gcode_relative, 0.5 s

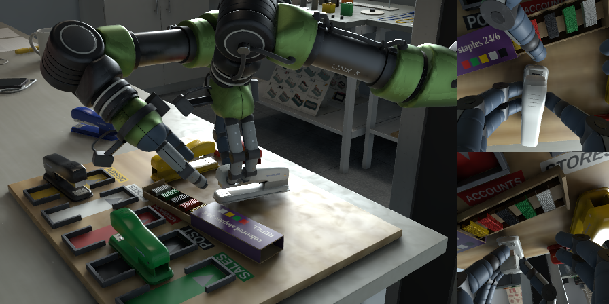R 488 -99 813, -64 6 -76, -19 -98 9, 54, tips 0 -36 145, 12 35 146, -12 35 146. L 441 -50 816, -1 6 -100, -25 -97 -6, 20, tips 0 20 145, 12 -17 146, -12 -17 146. Camera 873 525 1160, -54 -74 -40, -80 59 -1

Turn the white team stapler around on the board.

T1 G91 G1 X0.0 Y0.0 Z0.0 A0.0 B0.0 C0.0 S54.4
T2 G91 G1 X-0.1 Y0.2 Z-4.6 A0.0 B0.0 C0.0 S5.1
